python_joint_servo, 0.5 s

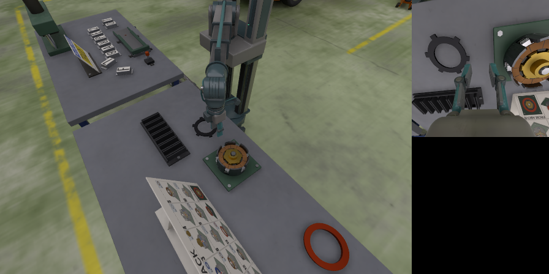R joints -49 95 157 157 3 -97 54, 542 583 92, -6 1 -100, 9 100 0, 37. Torso joints 599. Base. Camera 862 976 735, -33 -49 -81, -82 58 -2
arm.servo_j([-0.854, 1.662, 0.157, 0.157, 0.050, -1.695, 0.949])
arm.gripper.move(0.037)
torso.move(0.599)
base.move(0.000, 0.000, 0.000)

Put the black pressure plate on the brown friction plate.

arm.servo_j([-0.811, 1.600, 0.137, 0.137, 0.044, -1.630, 1.046])
